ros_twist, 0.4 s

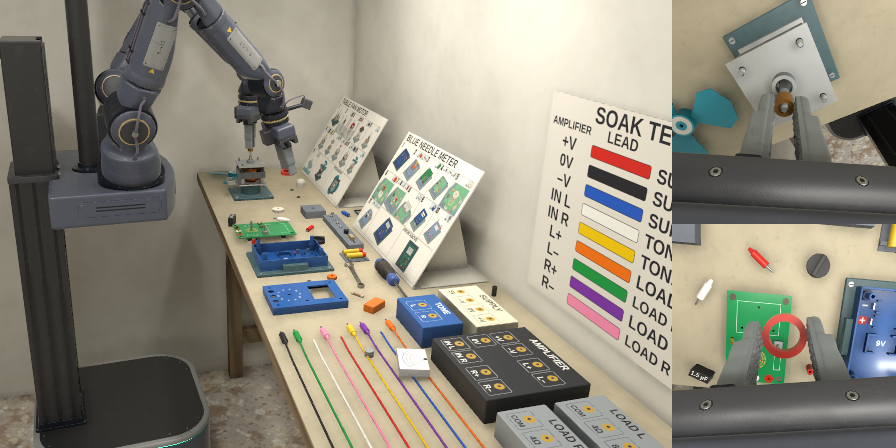R 438 -230 193, 27 3 -96, 10 -100 0, 35. L 444 175 162, 0 0 -100, -58 -82 0, 15. Base. Camera -75 -1843 646, 35 87 -34, 93 -36 3

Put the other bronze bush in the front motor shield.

right_twist: {linear: {x: -0.001, y: 0.000, z: 0.001}, angular: {x: 0.00, y: 0.00, z: 0.00}}
right_gripper: {position: 0.001}
left_twist: {linear: {x: -0.008, y: 0.004, z: -0.029}, angular: {x: -0.13, y: -0.21, z: 0.00}}
left_gripper: {position: 0.000}
cmd_vel: {linear: {x: 0.000, y: 0.000}, angular: {z: 0.000}}
